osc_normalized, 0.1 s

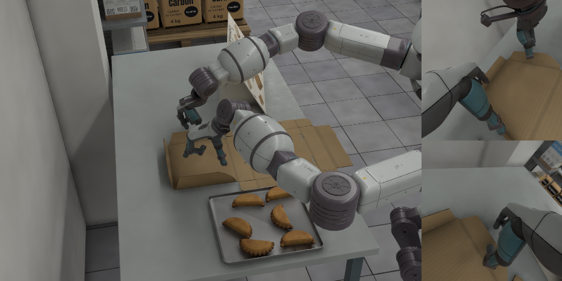R 980 -146 21, -14 13 -98, 68 -71 -20, 30, tips 24 24 134, 24 93 136, 9 55 93. L 896 87 83, 1 -1 -100, -98 22 -1, 82, tips 21 12 152, 21 -126 154, 8 -54 93. Base. Camera 626 1461 1195, 14 -79 -60, -99 -14 -5

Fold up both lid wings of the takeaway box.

[0.000, 0.000, 0.000, 0.000, 0.000, 0.000, 0.50, 0.000, 0.000, 0.000, 0.000, 0.000, 0.000, 0.000, 0.000, 0.000, -0.004, -0.005, -0.027, 0.007, -0.005, 0.012, -0.39, 0.000, 0.000, 0.000, 0.000, 0.000, 0.000, 0.000, 0.000, 0.000, 0.000, 0.000, 0.000]
